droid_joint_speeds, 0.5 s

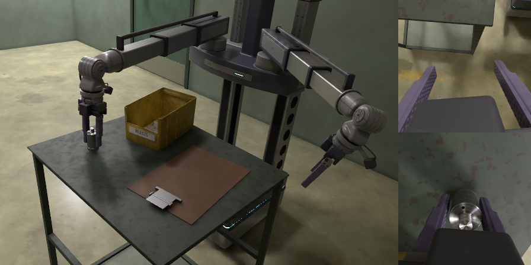R joints -16 225 225 0 -86 0, 886 69 37, 7 2 -100, 28 -96 0, 39. L joints 51 166 171 18 -105 -129, 530 650 56, 7 -40 -91, -98 -17 0, 78. Torso joints 566. Camera 1398 955 623, -67 -57 -47, -68 72 9

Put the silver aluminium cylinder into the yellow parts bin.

[0.00, 0.000, 0.000, 0.00, 0.00, 0.00, 1.00, 0.00, 0.000, 0.000, 0.00, 0.00, 0.00, 0.02, 0.033]
